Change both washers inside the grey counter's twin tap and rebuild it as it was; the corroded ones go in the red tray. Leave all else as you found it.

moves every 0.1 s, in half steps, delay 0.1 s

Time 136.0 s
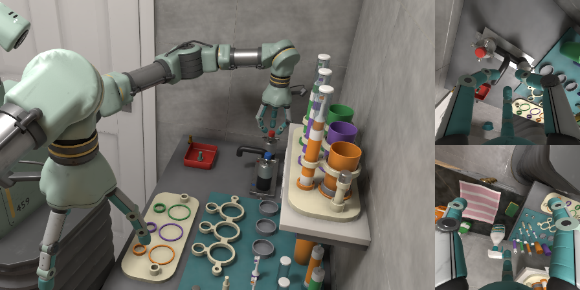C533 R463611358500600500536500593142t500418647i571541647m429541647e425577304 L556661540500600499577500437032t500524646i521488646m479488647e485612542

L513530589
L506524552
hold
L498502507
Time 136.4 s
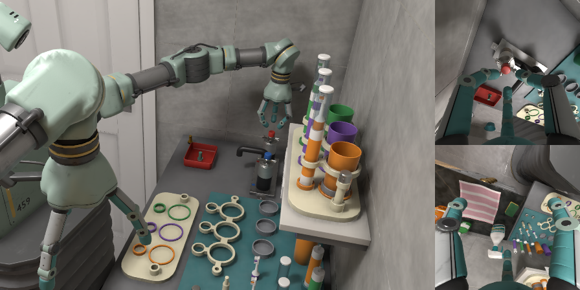C533 R464611358500600500536500593142t500418647i571541647m429541647e425577304 L559665554500600500577500437033t500525646i521488646m479488647e490612537

hold
hold
hold
L497518500
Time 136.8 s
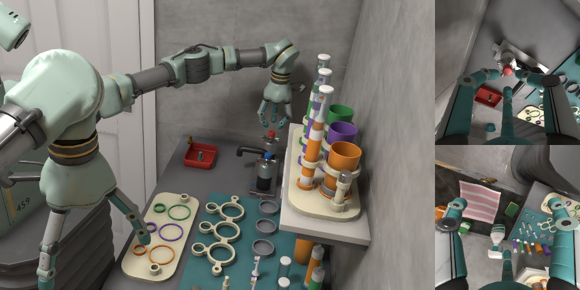C533 R463611358500600500536500593142t500418647i571541647m429541647e425577304 L559666555500600500577500437033t500525646i521488646m479488647e490612537

L496540498
L496552498
L496550498
L496532498
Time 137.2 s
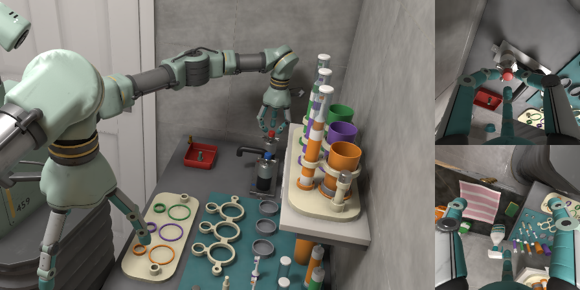C533 R463611358500600500536500593142t500418647i571541647m429541647e425577304 L559670555500600500577500437033t500525646i521488646m479488647e490615537

hold
hold
Lt500496500i497502500m504502499
Li496502500m505503499
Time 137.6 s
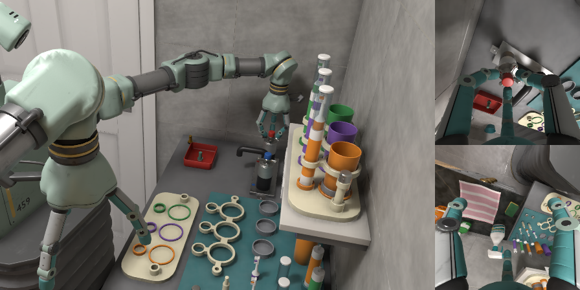C533 R463611358500600500536500593142t500418647i571541647m429541647e425577304 L559675555500600500577500437033t500525646i521488646m479488647e490617538

L496498498t500495500i496502500m505503500
Lt500495500i496502500m504502500
Lt500496500i496502500m504502500
Lt500496500i496502500m504502500
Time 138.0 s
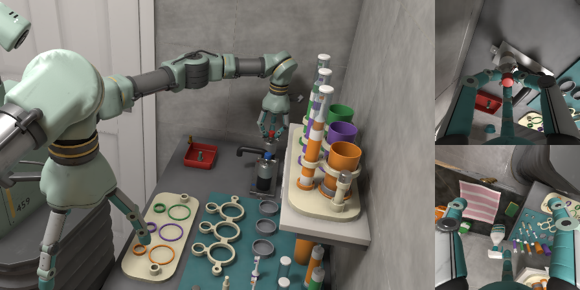C533 R463611358500600500536500593142t500418647i571541647m429541647e425577304 L559675555500600500577500437022t500519646i517490646m484491647e490617538

Lt500495500i496503500m504502500
Lt500499500i500501500m501501500
Lt500491496i488507494m512507493
Lt500482490i477513485m523514484
Lt500475485i470517477m530518476
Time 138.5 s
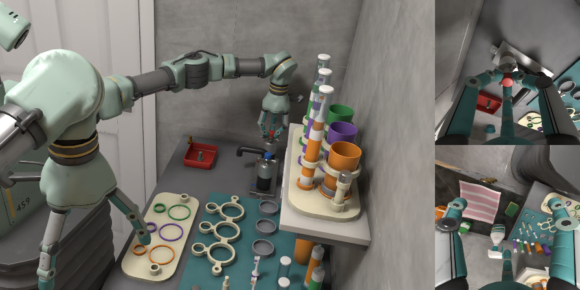C533 R463611358500600500536500593142t500418647i571541647m429541647e425577304 L559675555500600500577500437017t500516647i514492646m486492647e490617538

Lt500478487i474515481m527516480
L496494498t500484491i481513487m521512486
hold
Lt500483491m521513486
Lt500482490i481514486m522513485
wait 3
L496488498
L496482498
L496478498
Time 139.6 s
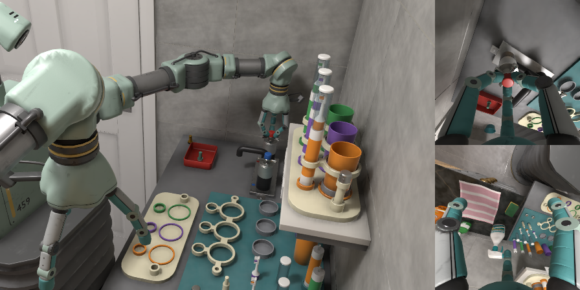C533 R463611358500600500536500593142t500418647i571541647m429541647e425577304 L559675555500600500577500437015t500516646i512491646m487492646e490617538

L496472498t500480488i478516484m525515482
Lt500478487i476517481m527517480
Lt500477486i474518480m528518479
Lm527518479
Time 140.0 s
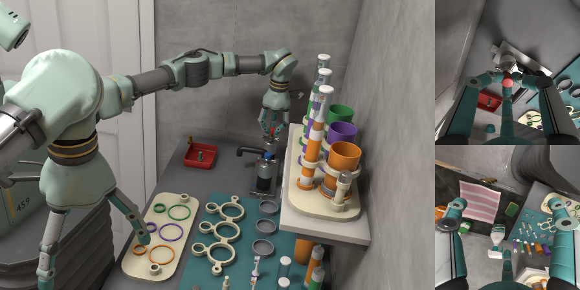C533 R463611358500600500536500593142t500418647i571541647m429541647e425577304 L559672555500600500577500437014t500516646i513492645m488492646e490616537

hold
hold
hold
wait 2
L495496496
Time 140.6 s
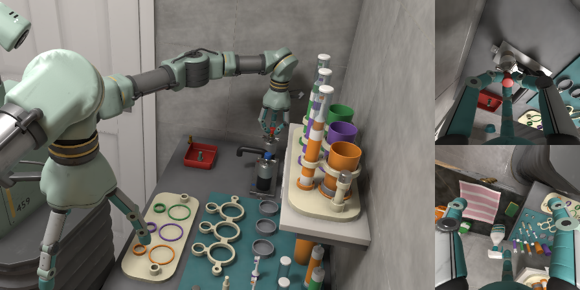C533 R463611358500600500536500593142t500418647i571541647m429541647e425577304 L559672555500600500577500437014t500516646i513492645m488492646e490615537

hold
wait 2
L494484499t500478487i476516482m523517482
L493474498t500482490i480514486m519515486
L484464499500498500500t500484491i483512488m517514488
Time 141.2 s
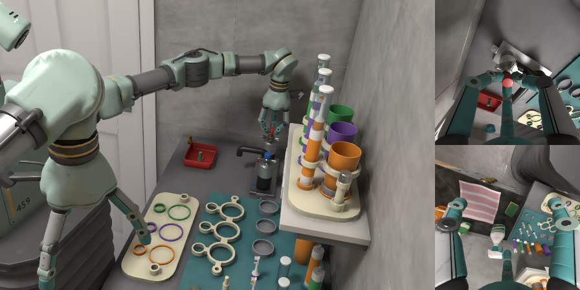C533 R463611358500600500536500593142t500418647i571541647m429541647e425577304 L559672555500600500577500437014t500516646i513492645m488492646e490615538

L470464500500496500500t500485492i485511490m515513490
L439476505500492500500t500486493i487510491m513511491
L407496508500488500500t500487493i488509492m512510492
L385526512500484500500t500487494i489509493m512510493
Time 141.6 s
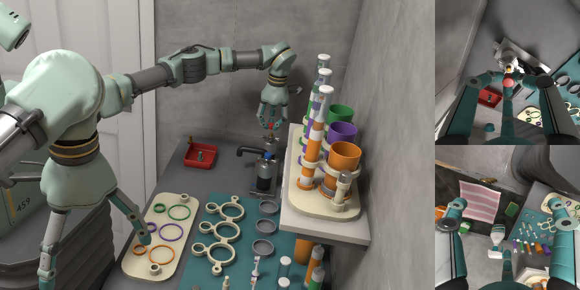C533 R464611358500600500536500593142t500418647i571541647m429541647e425577304 L556667555500600500578500438015t500517646i513493645m487493646e486614541

L378550512500482500500m511509493
L387574511500480500500t500488494i490508494
L401592508498480501500
L422608505498480501500m510509493
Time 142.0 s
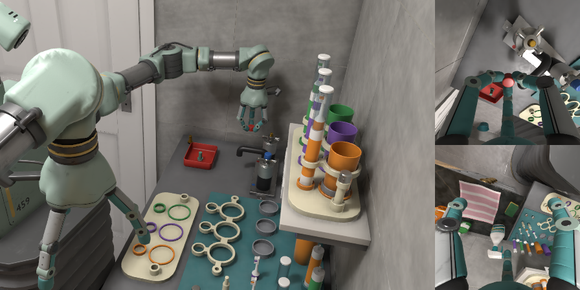C533 R463611358500600500536500593142t500418647i571541647m429541647e425577304 L539674557500600501584500445015t500517646i513493645m487493646e468618555

L438620503498482501500m510509494
L457624502500482500500
L470620502500484500500i491508495
L481598501499488498500
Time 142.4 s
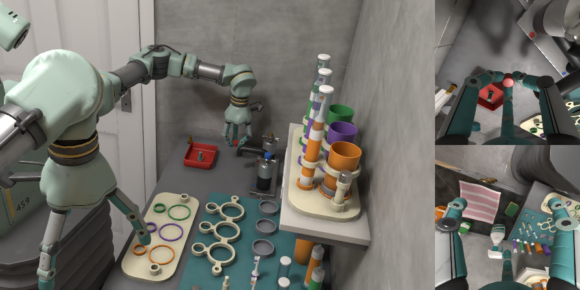C533 R463611358500600500536500593142t500418647i571541647m429541647e425577304 L528691558500600500589501454016t500517646i513493645m487493646e459621559

L490570500499492498500t500491496i493506496m508507495
L494540499t500497499i497502499m503502499
Lt500501500i500499500m499500500
Lt500502500i502499500m498499500
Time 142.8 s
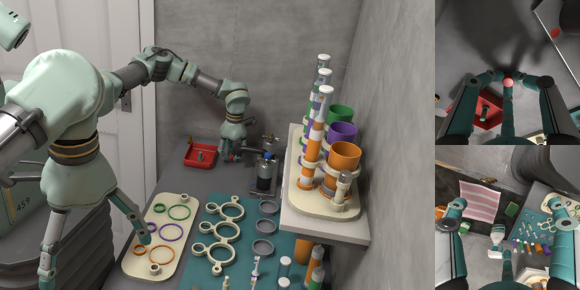C533 R464611358500600500536500593142t500418647i571541647m429541647e425577304 L526705558500600500591500459016t500518646i514493646m486493646e460622559

Lt500503500i503499500m497499500
L499498498t500504500i504498500m496498500
Lt500507500i505497500m494496500
Lt500507500i505497500
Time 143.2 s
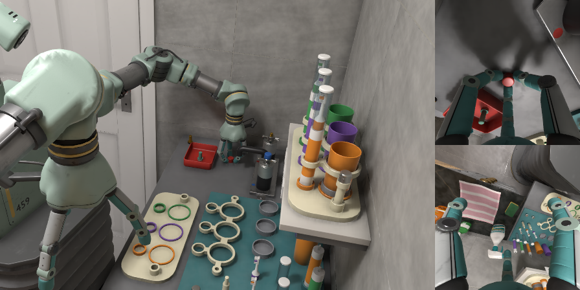C533 R463611358500600500536500593142t500418647i571541647m429541647e425577304 L526706558500600500591500459023t500521646i517491646m483492646e460622559

Lt500506500m495496500
Lt500504500
Li501499501m497497501
Lt500499500i498500500m501500500
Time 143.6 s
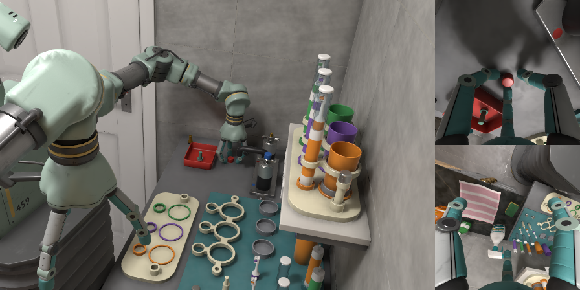C533 R463611358500600500536500593142t500418647i571541647m429541647e425577304 L527706558500600500591500459035t500528646i521489646m478488646e460622559

L498498501t500494499i493503498m507504498
Lt500489497i488506495m513507495
Lt500489496i488507494m513508494
Lt500502501i506497502m495497502
L498496497t500506503i510494504m491495504
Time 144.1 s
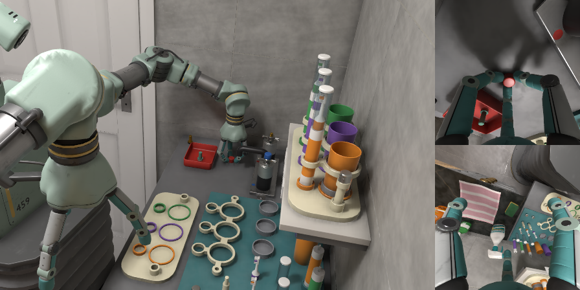C533 R463611358500600500536500593142t500418647i571541647m429541647e425577304 L527706559500600500591500459018t500520644i513492643m487492643e460622559

Lt500507503i512494504m489494504
Li506497502m494497502
L497486500500502500500t500512501i511494501m489494501
L497466500500506500500t500521500i518489500m481489500
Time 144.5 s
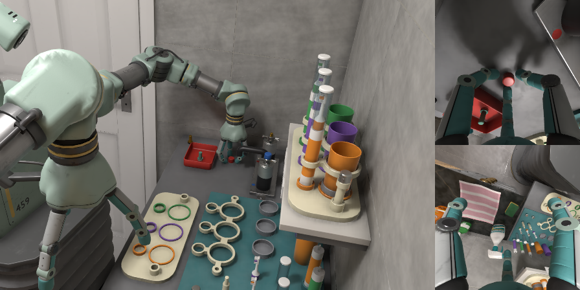C533 R463611358500600500536500593142t500418647i571541647m429541647e425577304 L527706558500600500591500459035t500525647i522487647m478488647e460622559

L502436499500514500500t500520499i517490499
L506402498500524500500t500508499i508495499m492495499
L515378497500534500500t500499500i501500500m500500499
L526366496500540500500t500496500i498501500
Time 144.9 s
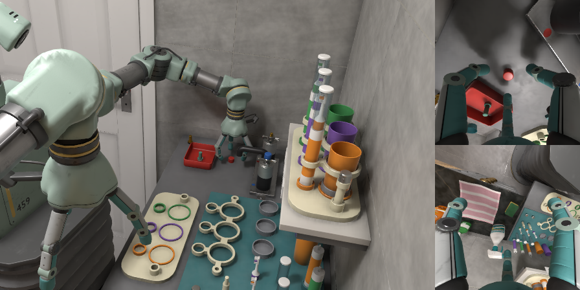C533 R464611358500600500536500593142t500418647i571541647m429541647e425577304 L527699558500600500589500454073t500545646i538478646m462478647e459622559

L541366492500544500500i498501500m502501500
L557372490500544500500
Re504502502 L575384490500544500500e584476456
L591400488500544500500
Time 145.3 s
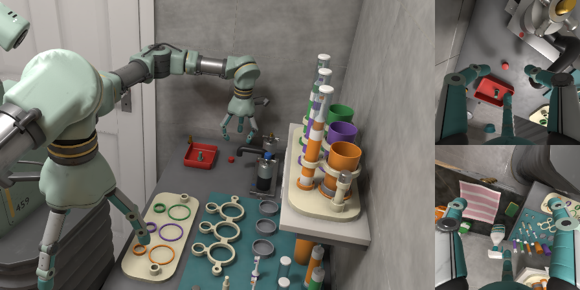C533 R463611358500600500536500593142t500418647i571541647m429541647e425577304 L532682558500600500578500438068t500542647i536479646m464479646e462620558

L604426486500546500500
L615456485502546499500
L604500486503542500500
L578544488502538499500
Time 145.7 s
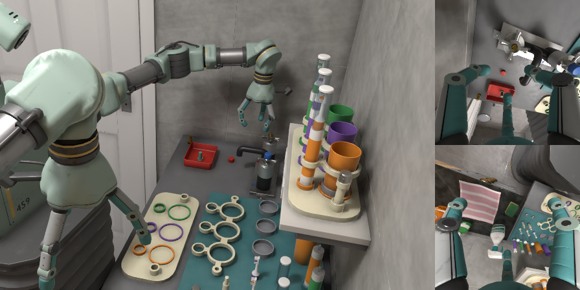C533 R463611358500600500536500593142t500418647i571541647m429541647e425577304 L546668557500600499562499421067t500541647i536479646m464479646e478615548

L547574493502530499500
L520586497502520499500
L504582499t500495500i496502500m504502500
L498574501
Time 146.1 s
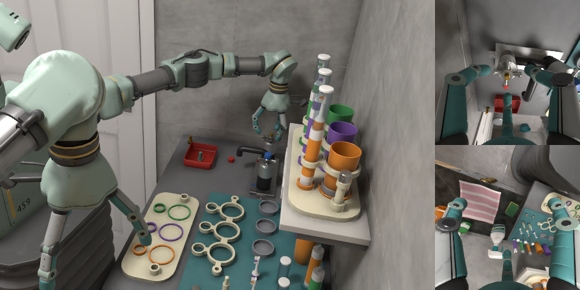C533 R464611358500600500536500593142t500418647i571541647m429541647e425577304 L559676555499600500544500410067t500541647i536479646m464479646e490617538

L496558498t500495500i496502500m504502500
L498536497t500495500i496503500m504502500
L498516497t500495500i496503500m504502500
Lt500495500i496503500m504502500
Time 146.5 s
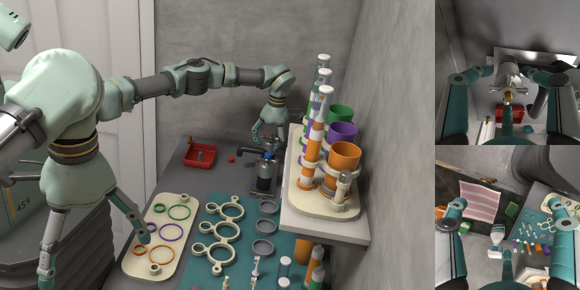C533 R463611358500600500536500593142t500418647i571541647m429541647e425577304 L559686555500600500543500410057t500536647i532481646m468482646e491622537

L496498498t500495500i496502500m504502500
Lt500495500i496502500m504502500
Lt500495500i496502500m504502500
L494496499t500500499i496502500m504503500
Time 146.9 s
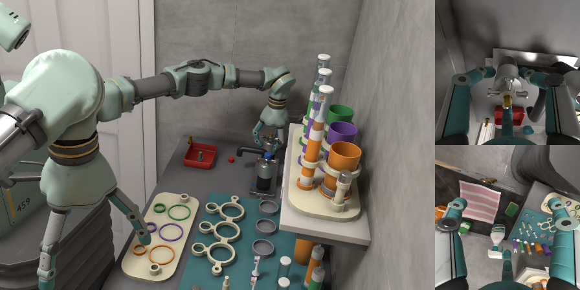C533 R463611358500600500536500593142t500418647i571541647m429541647e425577304 L559687555500600500543500410046t500530647i527484646m473484646e491622537

Lt500501500i499501500m499500500
L494488499t500493498i493504498m507505498
L496468498t500486496i485508494m515509494
L496446498t500481493i479511490m521512490
L496426498
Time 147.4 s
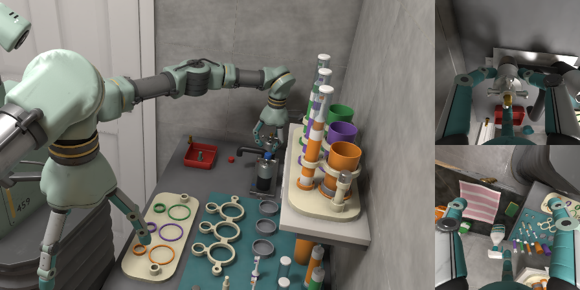C533 R463611358500600500536500593142t500418647i571541647m429541647e425577304 L559687555500600500543500410043t500529647i525486647m474485647e491622537

L496416498i481511491
L494412499
L490408500
L482406503
